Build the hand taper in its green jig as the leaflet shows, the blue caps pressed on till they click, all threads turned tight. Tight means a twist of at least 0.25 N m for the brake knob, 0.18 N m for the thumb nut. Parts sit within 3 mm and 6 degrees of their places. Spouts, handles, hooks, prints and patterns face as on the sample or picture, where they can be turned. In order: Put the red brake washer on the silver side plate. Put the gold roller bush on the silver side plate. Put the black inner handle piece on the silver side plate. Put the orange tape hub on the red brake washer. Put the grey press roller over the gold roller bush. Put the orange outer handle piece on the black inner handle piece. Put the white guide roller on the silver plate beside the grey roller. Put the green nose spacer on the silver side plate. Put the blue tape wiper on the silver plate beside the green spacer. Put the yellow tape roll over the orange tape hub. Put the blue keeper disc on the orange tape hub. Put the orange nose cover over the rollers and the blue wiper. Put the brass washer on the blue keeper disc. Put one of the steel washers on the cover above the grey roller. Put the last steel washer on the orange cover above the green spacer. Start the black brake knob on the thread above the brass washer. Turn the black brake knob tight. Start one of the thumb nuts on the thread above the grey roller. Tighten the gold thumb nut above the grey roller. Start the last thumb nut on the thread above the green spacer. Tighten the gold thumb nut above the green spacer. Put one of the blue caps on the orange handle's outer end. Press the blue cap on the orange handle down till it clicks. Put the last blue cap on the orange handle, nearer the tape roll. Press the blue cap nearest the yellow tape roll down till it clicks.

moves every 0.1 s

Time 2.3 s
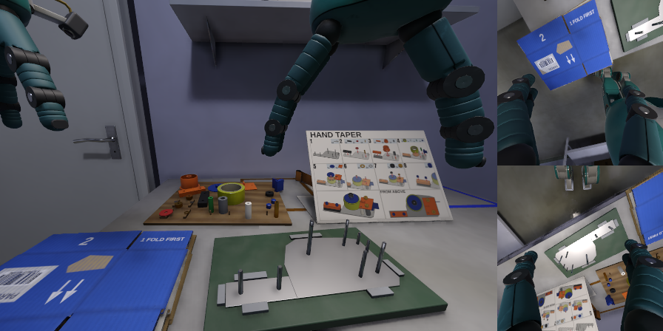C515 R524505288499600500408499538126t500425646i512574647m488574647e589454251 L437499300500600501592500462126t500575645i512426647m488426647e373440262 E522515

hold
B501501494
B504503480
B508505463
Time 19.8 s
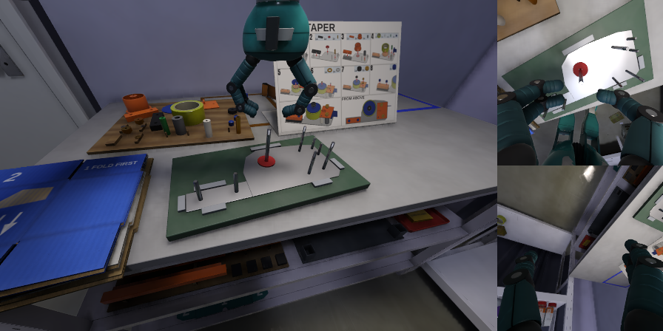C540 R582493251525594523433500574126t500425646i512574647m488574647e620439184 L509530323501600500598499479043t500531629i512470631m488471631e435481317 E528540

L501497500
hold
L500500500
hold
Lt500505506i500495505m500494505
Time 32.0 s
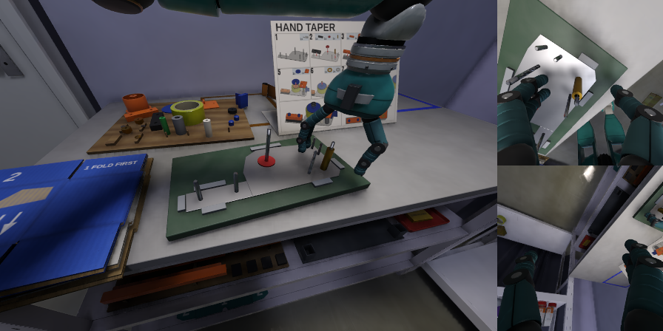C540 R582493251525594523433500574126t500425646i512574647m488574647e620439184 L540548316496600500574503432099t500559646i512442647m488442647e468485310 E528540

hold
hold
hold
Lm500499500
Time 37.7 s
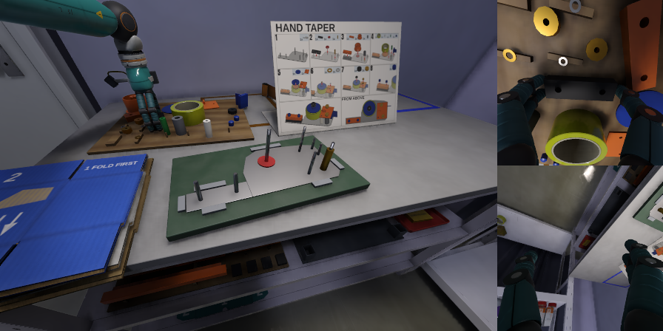C540 R582493251525594523433500574126t500425646i512574647m488574647e620439184 L424557376500600500468500595102t500561646i512442646m488441646e400483307 E528540

Li500506500m500505500
Lt500503500i500501500m500505500
Lt500499500i500502500m500501500
Lt500493501i500505501m500503501
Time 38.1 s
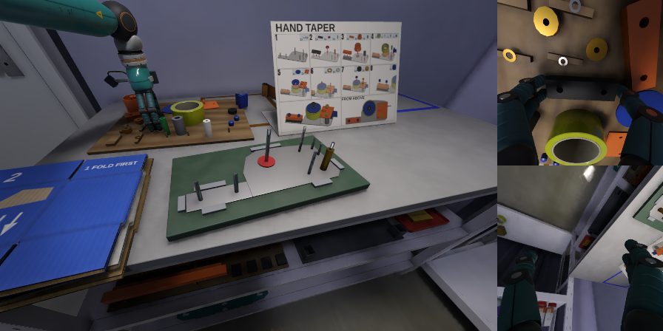C540 R582493251525594523433500574126t500425646i512574647m488574647e620439184 L424557376500600500468500595101t500562646i512444646m488444646e400483307 E528540

Lt500488501i500508501m500506501
Lt500488501i500509501m500508501
L500498500t500488501i500511501m500509501
L500493500
L500485500
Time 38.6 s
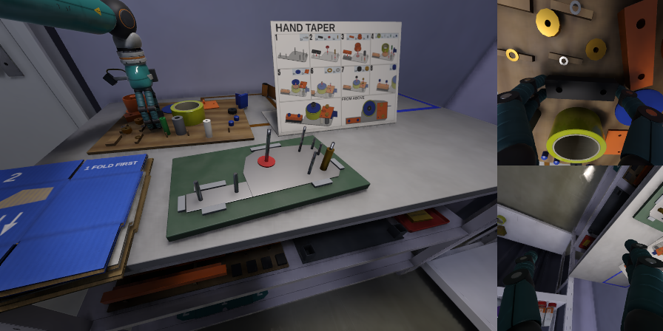C540 R582493251525594523433500574126t500425646i512574647m488574647e620439184 L424554376500600500468500595098t500560646i512445646m488444647e400482307 E528540

L500476499
L501469499
L501465499500501500500
L507470490499506500500
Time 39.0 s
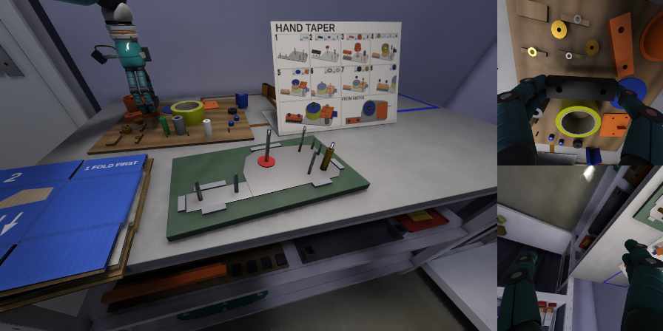C540 R582493251525594523433500574126t500425646i512574647m488574647e620439184 L424543376500600500468500595098t500560646i512445646m488444647e397476307 E528540

L519479476499514500500
L528489463500521500500
L534495456500526500500
L536498453500528500500
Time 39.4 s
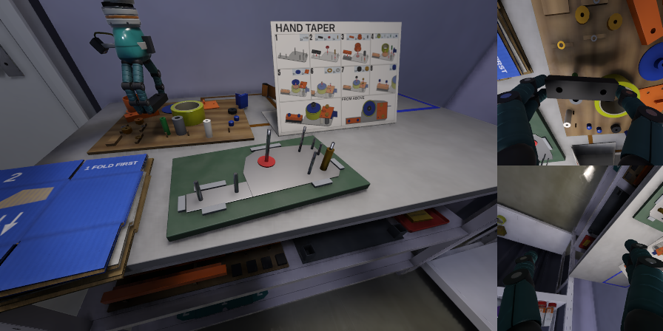C540 R582494251525594523433500574126t500425646i512574647m488574647e620439184 L438537360500600501502499600098t500560646i512445646m488444647e390472303 E528540

L537499452499528500500
L537499451499528499500
L538500451499529499500
L538499452499529500500
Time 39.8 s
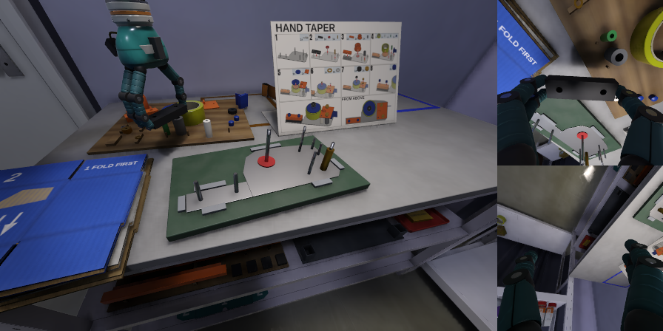C540 R582493251525594523433500574126t500425646i512574647m488574647e620439184 L454536339500600500543500590098t500560646i512445646m488444647e389471302 E528540

L538499452500529500500
L537499452500528500500
L537499453499528500500
L537499453499528500500
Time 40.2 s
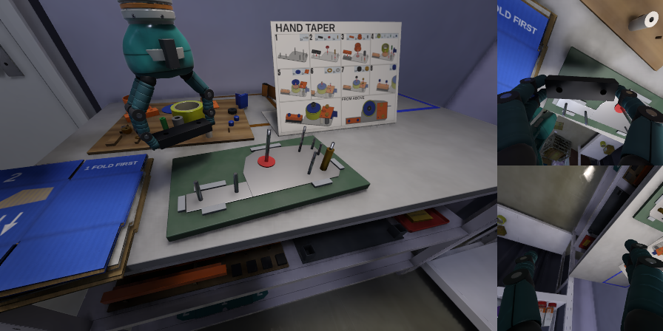C540 R582493251525594523433500574126t500425646i512574647m488574647e620439184 L471536318500600500577500564098t500560646i512445646m488444647e396475306 E528540

L536500454499528500500
L533502458500525499500
L527505465500521499500
L519507476500515500500
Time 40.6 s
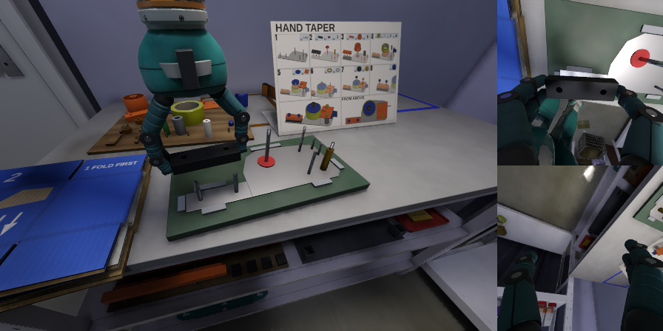C540 R582494251525594523433500574126t500425646i512574647m488574647e620439184 L484537301500600500594500533098t500560646i512445646m488444647e409482311 E528540

L511508486499508500500
L505507494499503500500
L502504498
hold
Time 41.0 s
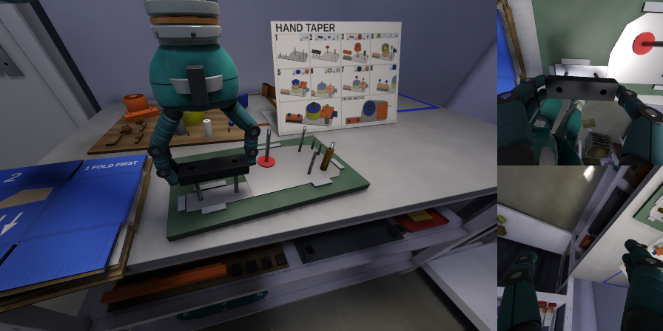C540 R582493251525594523433500574126t500425646i512574647m488574647e620439184 L486539299500600500596500529098t500560646i512445646m488444647e413485312 E528540

L500500500
hold
L500502501
L499505501499499499500
L499506501499498499500
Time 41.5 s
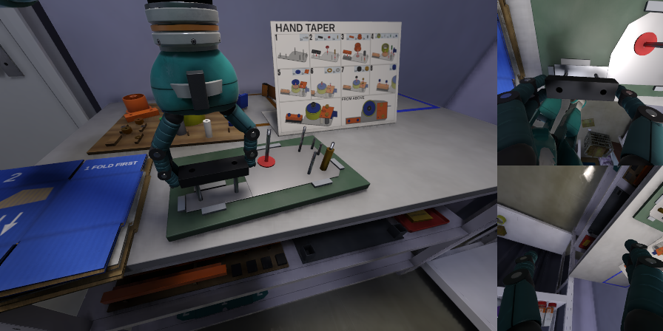C540 R582494251525594523433500574126t500425646i512574647m488574647e620439184 L486541299501600499595499530098t500560646i512445646m488444647e412486311 E528540

L500505501
L500505500
L500505500
L500508500
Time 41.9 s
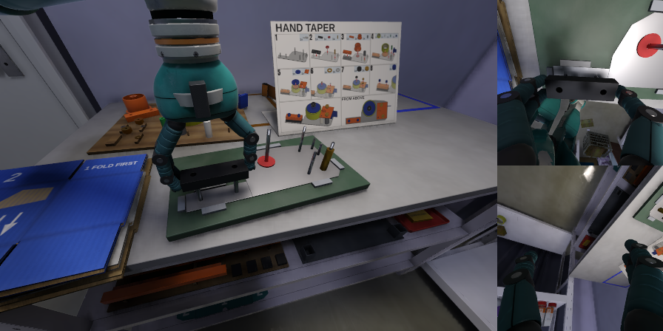C540 R582494251525594523433500574126t500425646i512574647m488574647e620439184 L486543299501600499595499530098t500560646i512445646m488444647e412487311 E528540

L501513500
L501517500
L500518500
L500515500
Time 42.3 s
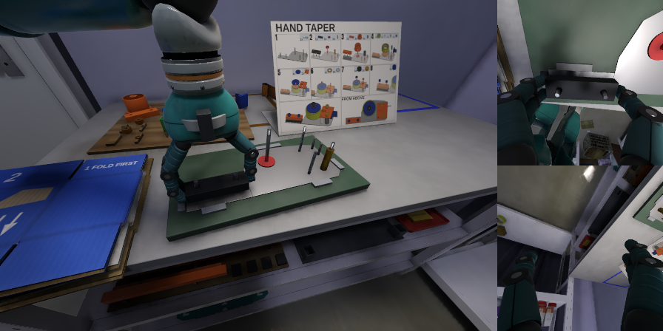C540 R582494251525594523433500574126t500425646i512574647m488574647e620439184 L486550299501600499595500530098t500560646i512445646m488444647e412490310 E528540

L500509500
L500504500
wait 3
L500500500t500494501i500505501m500504501
Lt500499500i500500501m500500501
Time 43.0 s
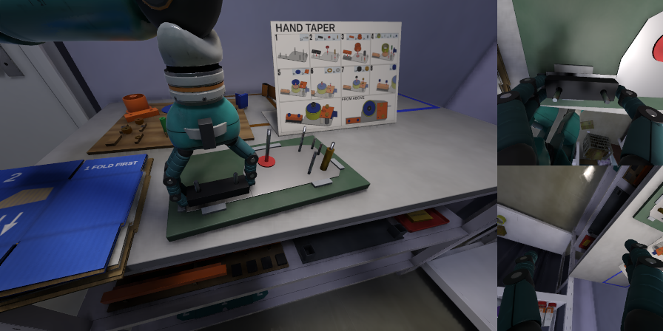C540 R582493251525594523433500574126t500425646i512574647m488574647e620439184 L486552299501600499595499530098t500560646i512445646m488444647e412492309 E528540

Lt500502500i500499500m500499500
Lt500503500i500498500m500498500
Lt500504500i500497500m500497500
Lt500505500i500493500m500494500
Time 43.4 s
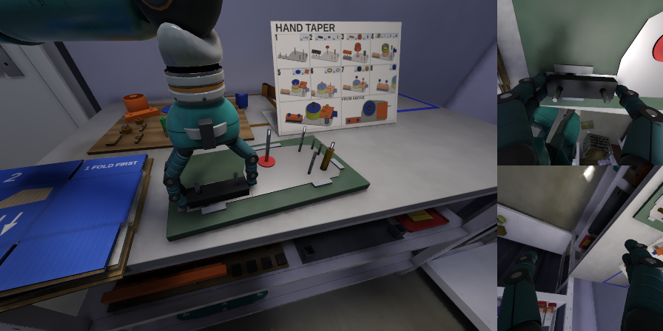C540 R582493251525594523433500574126t500425646i512574647m488574647e620439184 L486552299501600499595499530104t500563645i512442647m488442647e412492309 E528540

Lt500502500
Li500497500
Lt500499500
Lt500499500
L500497500
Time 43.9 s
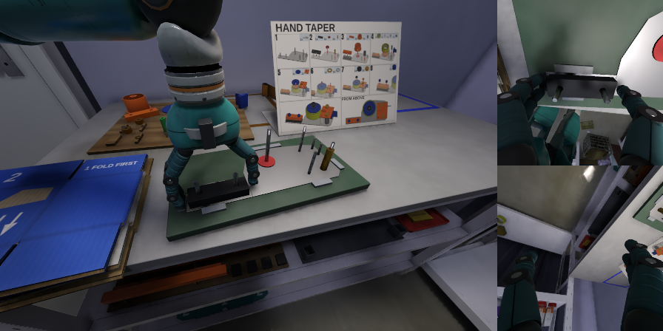C540 R582494251525594523433500574126t500425646i512574647m488574647e620439184 L486552299501600499595499530111t500565645i512437647m488437647e412492309 E528540

L500491500
L500483500
L500474500501500501500
L500472500
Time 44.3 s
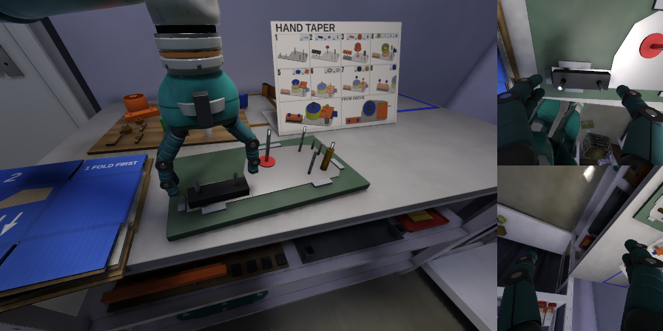C540 R582493251525594523433500574126t500425646i512574647m488574647e620439184 L486543299500600500595500530111t500565645i512437647m488437647e412488311 E528540

L500479500
L499488500
hold
L500499500
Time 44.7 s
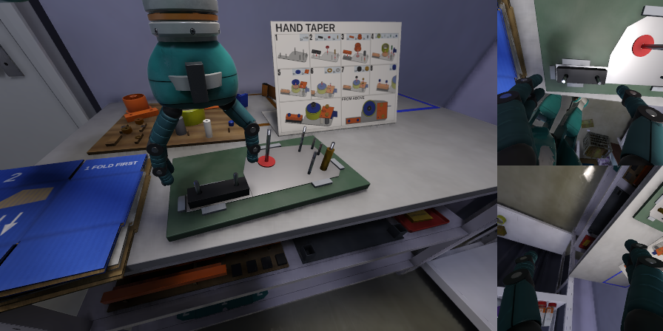C540 R582494251525594523433500574126t500425646i512574647m488574647e620439184 L486539299500600500595500531111t500565645i512437647m488437647e412485312 E528540

hold
hold
B502502500
B510508500
B519517500
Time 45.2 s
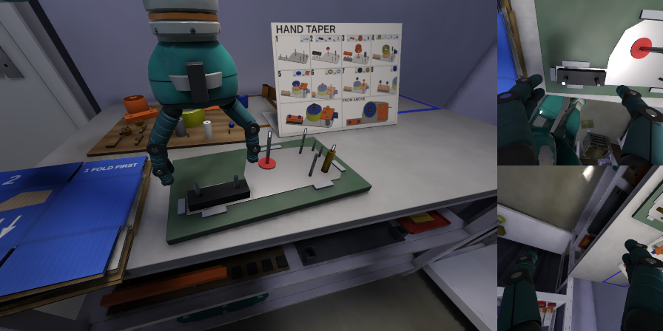C540 R582493252525594523433500574126t500425646i512574647m488574647e620439185 L486538300500600500595500531111t500565645i512437647m488437647e412485313 E528540

B528524500
B533528500
B533528500
B529525500
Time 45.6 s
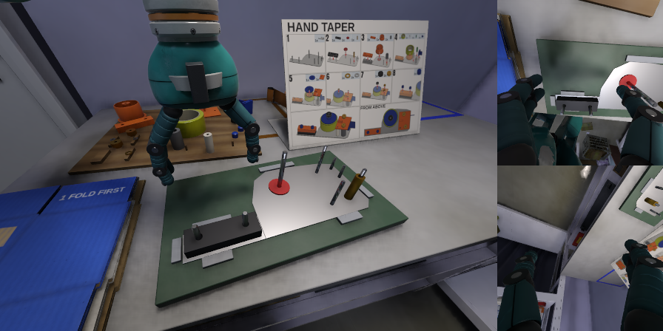C540 R581493251525594522433500574126t500425646i512574647m488574647e619439181 L485538299500600500595500530111t500565645i512437647m488437647e412484309 E528540

B522519500
B513511500
hold
hold
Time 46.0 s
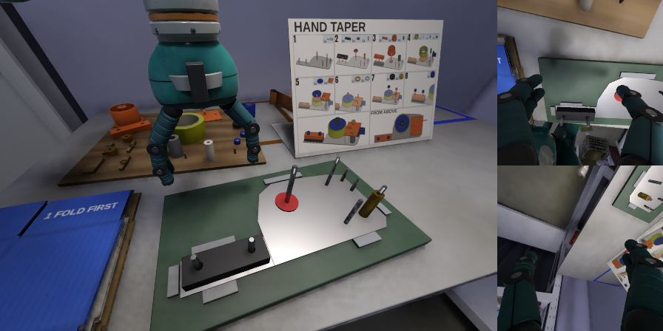C540 R582491253525594523433500574126t500425646i512574647m488574647e620437186 L485537300500600500595500531111t500565645i512437647m488437647e412483312 E528540

hold
hold
hold
hold
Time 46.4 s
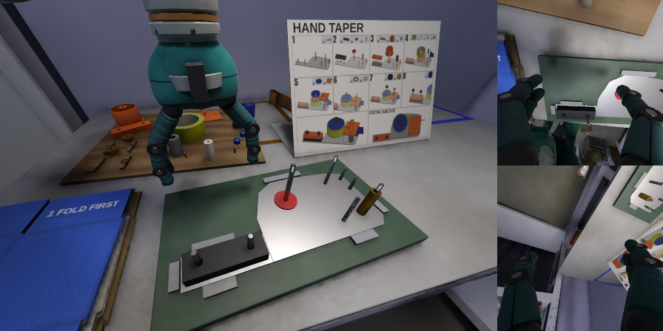C539 R582491253525594523433500574126t500425646i512574647m488574647e619437186 L485537301500600500595500531111t500565645i512437647m488437647e412483313 E528540

hold
hold
L496500503t500492500i500507500m500506500
L491500508t500489500i500511500m500511500
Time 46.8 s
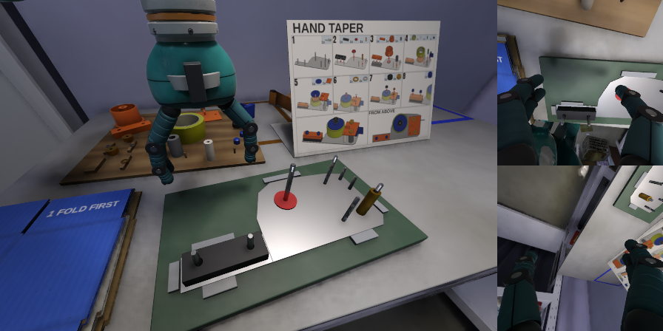C539 R582491253525594523433500574126t500425646i512574647m488574647e619437187 L484537301500600500595500531103t500561645i512440647m488440647e411482313 E528540

L485499515t500497501i500501500m500499500
L478499522t500496501i500502500m500502500
L469499529t500501500i500504500m500503500
L463499534t500499499i500504499m500503499
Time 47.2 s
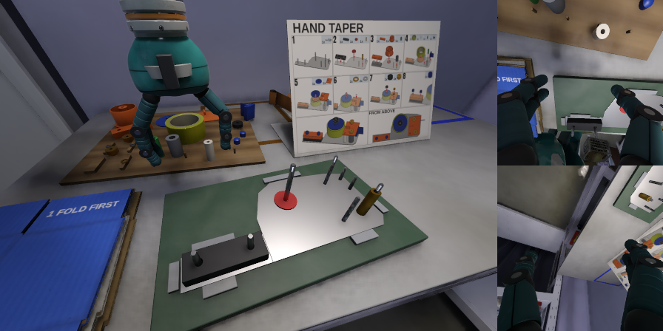C539 R582491253525594523433500574126t500425646i512574647m488574647e619437187 L475536310500600500595500531095t500557646i512444647m488443647e400478309 E528540

L460499538t500498499i500503499m500503499
L459499539t500499500i500501500m500501500
L459499540t500493501i500506501m500505501
L459499540t500499500i500502500m500502500
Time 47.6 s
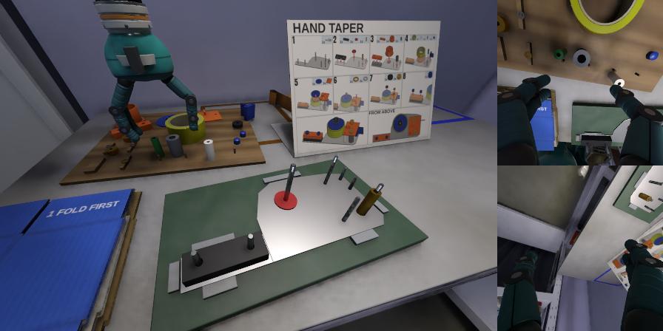C539 R582491253525594523433500574126t500425646i512574647m488574647e619437186 L455536329500600500595500531087t500553646i512450647m488448647e387469302 E528540

L459499540t500495500i500505500m500505500
L458499540t500501500i500498500m500499500
L458499540t500501500i500497500
L458499540501500500500m500498500
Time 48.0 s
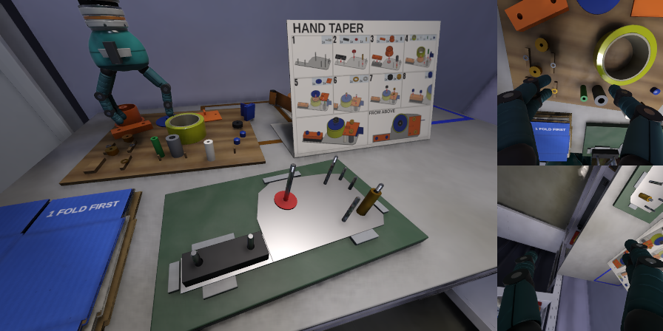C539 R582491253525594523433500574126t500425646i512574647m488574647e619437186 L438535344500600499595500531086t500553646i512449647m488448647e381464298 E528540

L459499540
L459499540
L459499540
L459499540501500500500
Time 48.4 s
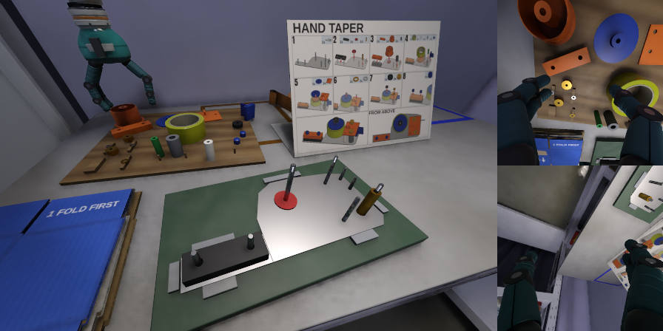C539 R582491253525594523433500574126t500425646i512574647m488574647e619437186 L420535361500600499595500531088t500553646i512448647m488448647e382465298 E528540

L460500540
L461501538
L467503532
L475506525
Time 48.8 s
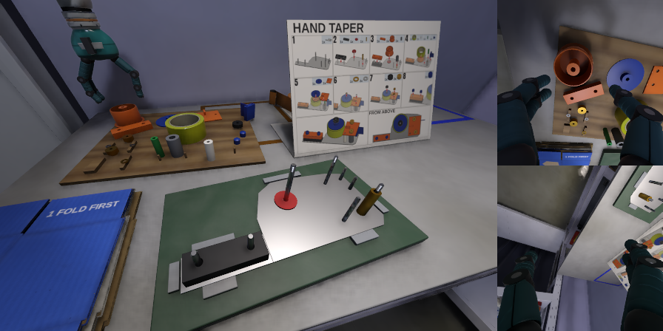C539 R582491253525594523433500574126t500425646i512574647m488574647e619437186 L402536378501600499595500531088t500553646i512448647m488448647e389469304 E528540

L485509516
L493509508
L497506502
hold
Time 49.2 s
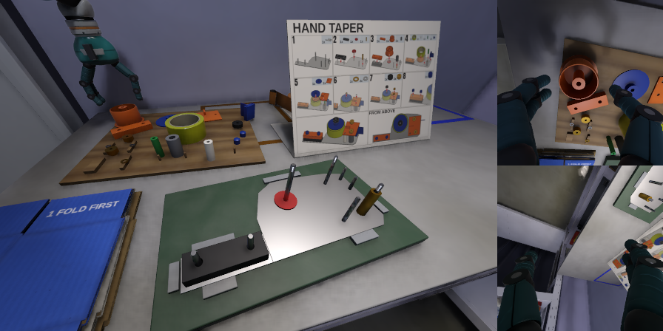C539 R582491253525594523433500574126t500425646i512574647m488574647e619437186 L399539380500600500595500531088t500553646i512448647m488448647e394472307 E528540

L500500500
hold
hold
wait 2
L500501500
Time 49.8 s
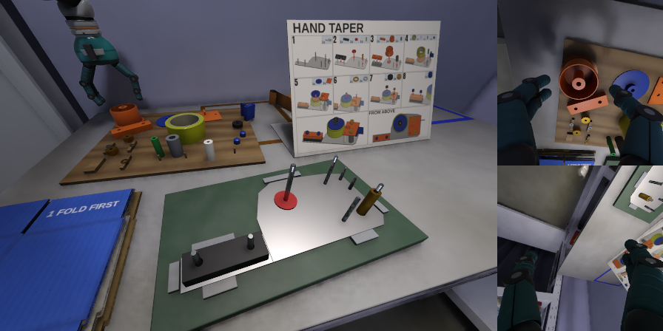C539 R582491253525594523433500574126t500425646i512574647m488574647e619437187 L399539381500600500595500531088t500553646i512448647m488448647e394472307 E528540

hold
hold
hold
L500504499
L500510497
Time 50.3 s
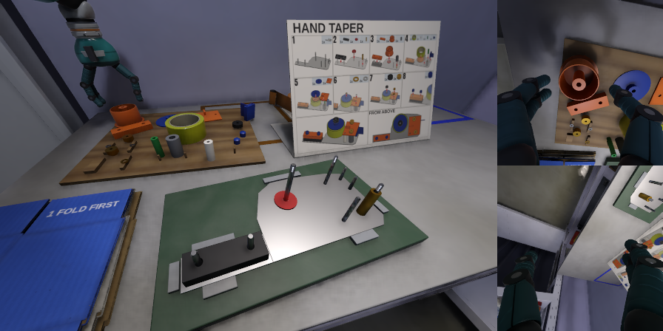C539 R582491253525594523433500574126t500425646i512574647m488574647e619437187 L399540380500600500595500531088t500553646i512448647m488448647e393472306 E528540

L500516498
L500519500
L500516500
L500511500
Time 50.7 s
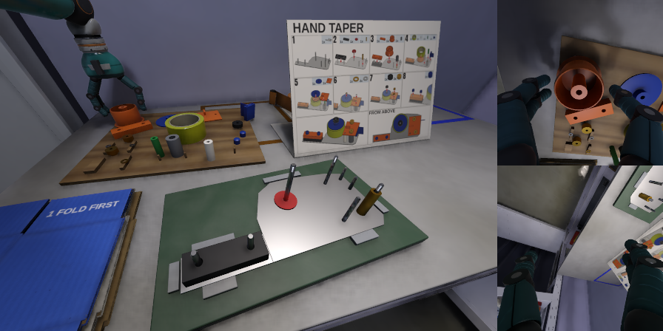C539 R582491253525594523433500574126t500425646i512574647m488574647e619437187 L399547380500600500595500531088t500553646i512448647m488448647e394476306 E528540

hold
L500502500
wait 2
Lt500494500i500504500m500503500
Li500505500m500504500
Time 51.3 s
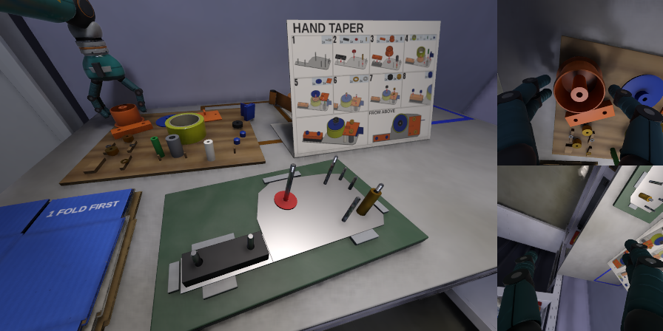C539 R582491253525594523433500574126t500425646i512574647m488574647e619437187 L399548380500600500595500531084t500550646i512450647m488449647e395476306 E528540

Li500505500m500504500
Li500505500m500504500
Li500505500m500504500
Lt500499500i500505500m500504500
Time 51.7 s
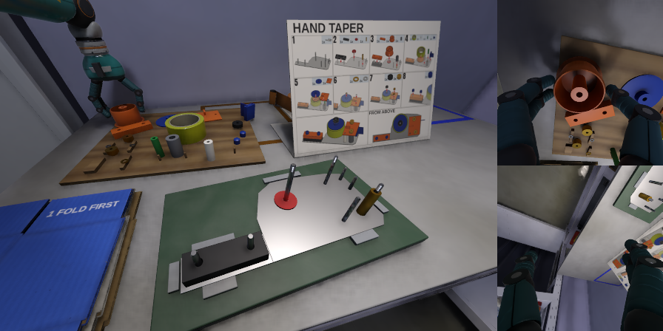C539 R582491253525594523433500574126t500425646i512574647m488574647e619437187 L399548380500600500595500531076t500548646i512456647m488454647e395476306 E528540

Lt500498500i500505500m500504500
Lt500497500i500505500m500504500
Lt500497500i500505500m500505500
Lt500497500i500501500m500505500
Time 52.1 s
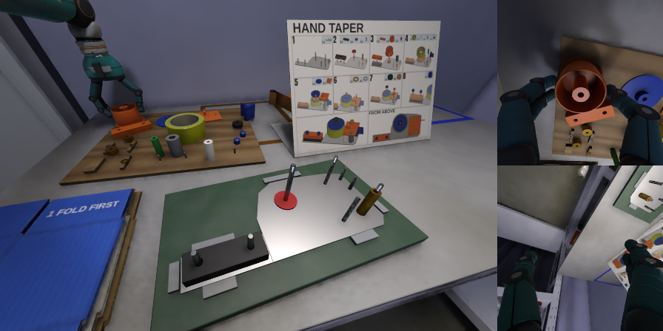C539 R582491253525594523433500574126t500425646i512574647m488574647e619437187 L399548380500600500595500531070t500546646i512459647m488458647e395476307 E528540

Lt500502500m500505500
Lt500500499i500501500m500501500
Lt500492499i500506499m500504499
Lt500484499i500511499m500509499
L500499500t500481498i500513498m500512498
L500495500t500483498
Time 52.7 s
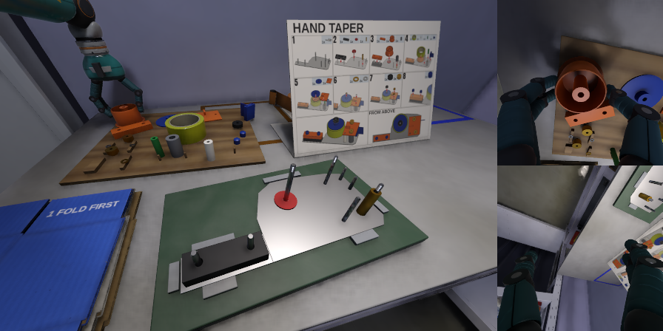C539 R582491253525594523433500574126t500425646i512574647m488574647e619437187 L399548380500600500595500531067t500544645i512460646m488460647e395476306 E528540

L500489500t500482498i500515498m500514498
L500480500
L501473498
L509471493
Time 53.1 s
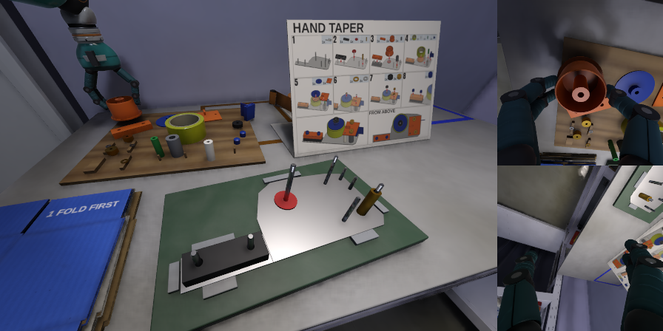C539 R582491253525594523433500574126t500425646i512574647m488574647e619437186 L399540380500600500595500531066t500544645i512460646m488460647e392472306 E528540

L518473486
L530480477
L540487470
L546491466
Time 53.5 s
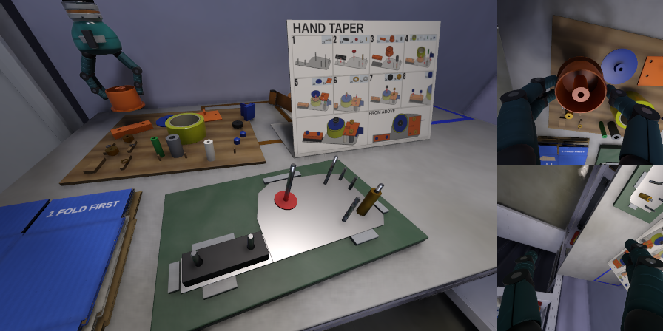C539 R582491253525594523433500574126t500425646i512574647m488574647e619437187 L411531371499600501595500531066t500544645i512460646m488460647e385466301 E528540

L548492464
L549493464
L549493464
L549492465
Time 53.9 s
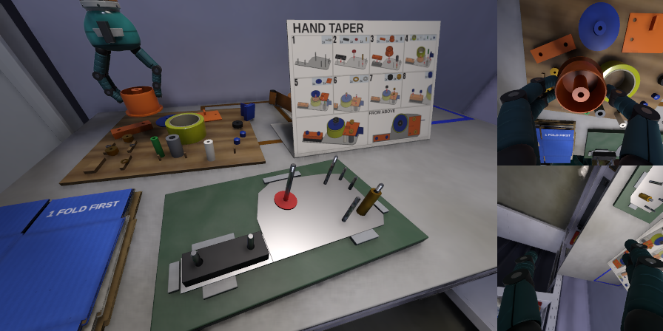C539 R582491253525594523433500574126t500425646i512574647m488574647e619437187 L432528356500600501595500531066t500544645i512460646m488460647e383464300 E528540

L549492465
L549493465
L548493465499500500500e518505513
L548493465e522506515
